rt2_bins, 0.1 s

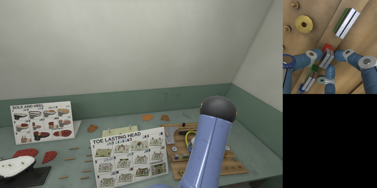R 379 -284 54, 0 1 -100, 100 -9 0, 22, tips 0 -22 147, 14 8 147, -15 9 146. Base. Camera 28 136 809, 82 -14 -56, -16 -99 0

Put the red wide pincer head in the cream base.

0 128 128 128 128 128 128 225 128 128 128 127 127 128 129 128 128 128 128 128
